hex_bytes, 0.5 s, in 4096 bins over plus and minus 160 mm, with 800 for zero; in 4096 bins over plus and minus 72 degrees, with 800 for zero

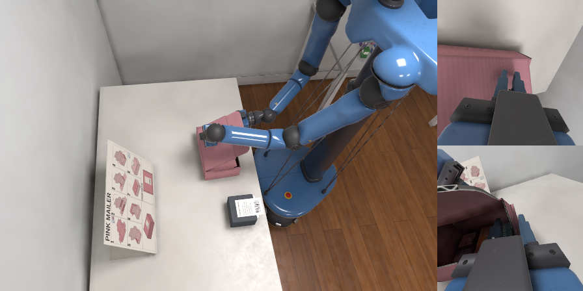R 89 1297 867, -98 16 -14, -13 10 99, 36. L 11 1274 775, -16 88 44, -17 -47 87, 14. Base. Camera 2180, 5 87 50, 100 -5 0

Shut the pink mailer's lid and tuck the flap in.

8329BA5CA8077E980E9C9800800800800800800D88800800800
